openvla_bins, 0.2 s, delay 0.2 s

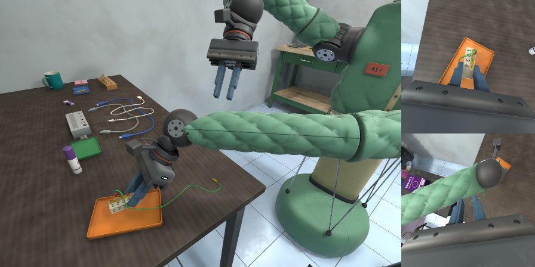R 53 -94 450, -24 97 -5, -92 -22 32, 20. L -167 153 470, -59 79 14, -48 -48 73, 24. Camera 454, 1 -84 -55

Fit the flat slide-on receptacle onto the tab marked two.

128 128 128 128 128 128 47 127 138 135 127 129 127 0
